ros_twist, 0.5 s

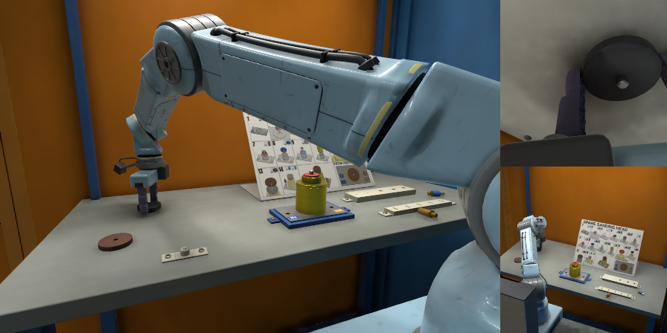R 668 304 21, 0 0 -100, -95 31 0, 56. Camera -29 265 229, 93 -31 -18, -32 -95 -1

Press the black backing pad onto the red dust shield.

twist: {linear: {x: -0.006, y: -0.010, z: 0.038}, angular: {x: 0.00, y: 0.00, z: 0.00}}
gripper: {position: 0.047}
